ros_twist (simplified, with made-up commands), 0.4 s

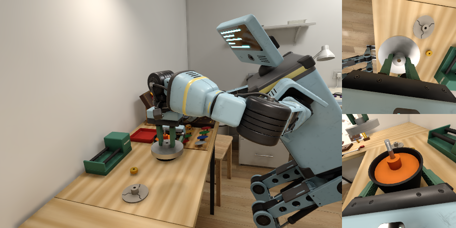R 569 262 51, 9 93 -35, 100 -10 0, 103. L 491 444 166, 0 0 -100, 100 -10 0, 33. Base. Camera 264 1026 479, 32 -89 -32, -95 -31 -6

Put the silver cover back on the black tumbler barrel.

right_twist: {linear: {x: 0.000, y: 0.000, z: 0.000}, angular: {x: 0.00, y: 0.00, z: 0.00}}
right_gripper: {position: 0.102}
left_twist: {linear: {x: 0.092, y: -0.216, z: 0.026}, angular: {x: 0.00, y: -0.01, z: 0.00}}
left_gripper: {position: 0.000}
cmd_vel: {linear: {x: 0.000, y: 0.000}, angular: {z: 0.000}}
